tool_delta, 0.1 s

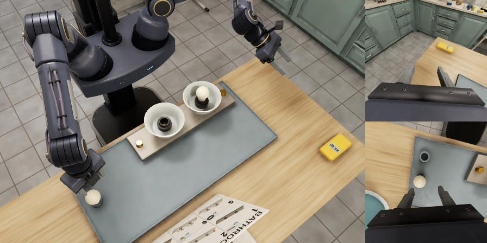R -256 853 298, 0 100 1, 60 -1 80, 62. L 387 828 739, 74 56 -37, -44 0 -90, 60. Base. Camera 1006, 1 86 51, 100 -1 0

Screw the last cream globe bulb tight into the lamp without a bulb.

R502479517501500483500 L500500500 B500500500
